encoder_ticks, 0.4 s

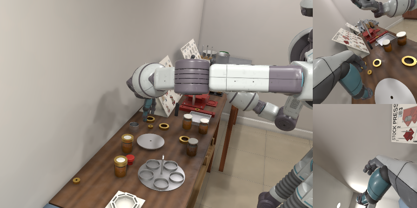R joints 13 22 11 112 142 -49 30, 563 -264 390, -11 70 71, 99 16 0, 81, tips 21 7 153, 34 108 154, 10 109 154. L joints 107 27 -115 76 133 -42 -61, 764 2 131, -1 -1 -100, -6 100 -1, 70, tips 22 -13 153, 34 -104 154, 9 -103 154. Torso joints 523. Base. Camera 307 1305 862, 27 -86 -43, -94 -33 7
2197,2295,2175,3321,3658,1488,2390,81,21,7,153,34,108,154,10,109,154,3271,2351,736,2913,3563,1576,1353,70,22,-13,153,34,-104,154,9,-103,154,523,0,0,2048

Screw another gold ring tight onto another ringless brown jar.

2197,2296,2175,3322,3658,1489,2390,81,21,8,153,34,108,154,9,109,154,3268,2203,718,2804,3550,1631,1491,71,22,-13,153,34,-103,154,9,-103,154,523,0,0,2048
